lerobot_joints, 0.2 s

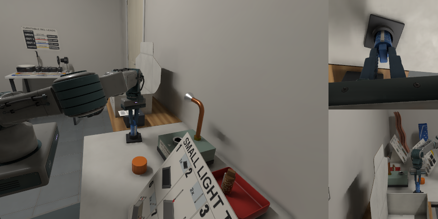R joints 51 72 92 112 -73 86 -39, 522 27 104, 0 -1 -100, -99 -15 0, 16. Torso joints 456. Camera 330 -661 462, 43 82 -38, 90 -44 7
{"j1.pos": 51.0, "j2.pos": 72.2, "j3.pos": 92.2, "j4.pos": 111.6, "j5.pos": -72.9, "j6.pos": 85.9, "j7.pos": -38.6, "grip.pos": 15, "t1.pos": 455.7}

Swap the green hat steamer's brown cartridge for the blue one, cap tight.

{"j1.pos": 51.0, "j2.pos": 72.2, "j3.pos": 92.3, "j4.pos": 111.6, "j5.pos": -72.9, "j6.pos": 86.0, "j7.pos": -38.7, "grip.pos": 0, "t1.pos": 455.7}
